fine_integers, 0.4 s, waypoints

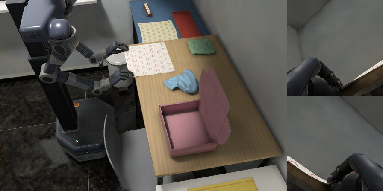R 396 -134 866, 98 0 -21, 21 -1 98, 0, tips 15 41 124, 24 47 125, 7 48 126, -10 43 56, -22 42 51. L 396 109 867, 98 -1 -21, -21 0 -98, 0, tips 13 -42 125, 24 -46 124, 7 -50 126, -10 -43 56, -22 -42 51. Base. Camera 296 -1223 1996, 10 62 -78, 98 -17 -1
39574,-13414,86643,13660,13560,11048,0,1538,4060,12421,2429,4740,12475,652,4804,12585,-988,4293,5569,-2170,4151,5108,39640,10904,86664,-13593,13688,-11056,0,1328,-4242,12456,2380,-4604,12431,652,-4976,12565,-1007,-4333,5578,-2184,-4178,5092,0,0,0

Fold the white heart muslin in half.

40235,-13412,87277,13818,14019,10881,0,2163,8163,9936,1614,2768,11380,277,2632,11075,-1002,4293,5569,-2107,4079,5143,40241,10956,87173,-13711,14174,-10927,0,2122,-8408,9877,1583,-2693,11399,330,-2859,11146,-1019,-4363,5559,-2116,-4093,5162,-21,-13,3
